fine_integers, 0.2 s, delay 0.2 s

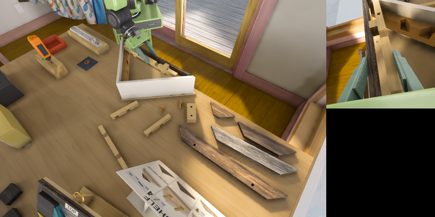R 699 54 115, 64 46 -62, 58 -81 0, 49. Base. Camera 1398 -25 703, -55 9 -83, 23 97 -5
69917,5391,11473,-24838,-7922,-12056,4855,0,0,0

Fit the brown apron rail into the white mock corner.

69894,5257,10886,-24874,-7990,-12116,3699,8,3,1
